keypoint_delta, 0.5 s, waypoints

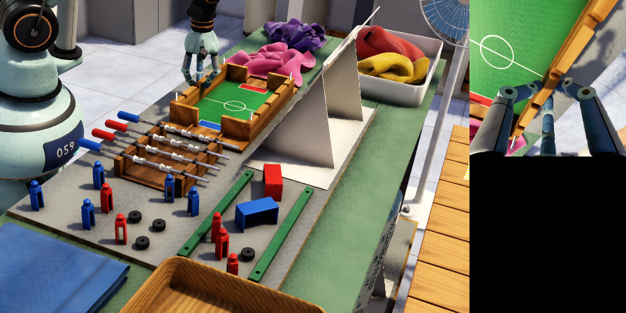R -54 653 1467, 0 100 0, -91 0 42, 21, tips 0 -18 148, 16 10 147, -16 10 147. Base. Camera 726, 3 52 85, 100 -6 0

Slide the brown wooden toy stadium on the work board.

R480500509484500507514500494t500511495i498494498m503493497 B500500500
